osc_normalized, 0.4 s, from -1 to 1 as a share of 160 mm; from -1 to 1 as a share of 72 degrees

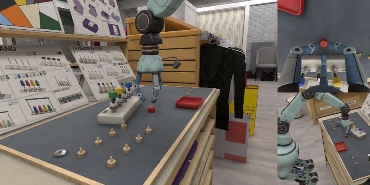R 509 -78 62, 0 1 -100, 23 97 1, 33, tips 0 -24 147, 21 12 147, -21 12 146. Base. Camera 228 502 221, 48 -85 -21, -87 -49 -4

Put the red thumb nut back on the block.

[-0.006, -0.002, -0.010, 0.000, 0.000, 0.000, 0.54, 0.000, 0.000, 0.000, 0.000, 0.000, 0.000, 0.000, 0.000, 0.000, 0.000, 0.000, 0.000]
